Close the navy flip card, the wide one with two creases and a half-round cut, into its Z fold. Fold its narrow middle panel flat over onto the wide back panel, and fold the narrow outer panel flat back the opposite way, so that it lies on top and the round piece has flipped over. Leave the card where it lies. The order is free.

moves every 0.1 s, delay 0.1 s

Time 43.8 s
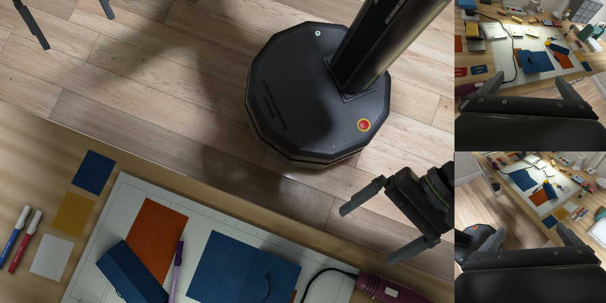C579 R436671335534563431416488447110e480650408 L558688249434557450430479568110e660628292

R501499501 L501499501
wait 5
R500500502
hold
hold
hold
hold
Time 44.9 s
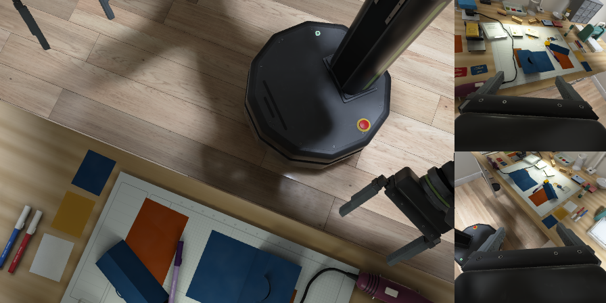C579 R435672335534563431416488447110e480650408 L558688249434557450430479568110e660628292

hold
hold
R501499501
hold
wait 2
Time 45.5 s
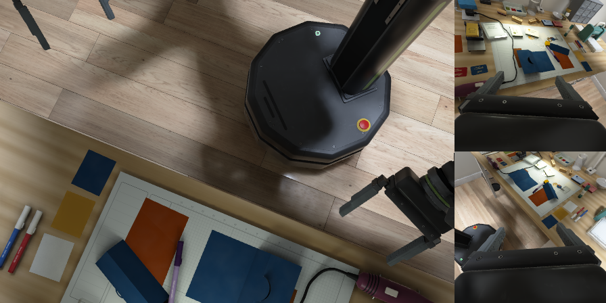C579 R435672335534564431416488447110e480650408 L558688249434557450430479568110e660628292

hold
hold
hold
hold
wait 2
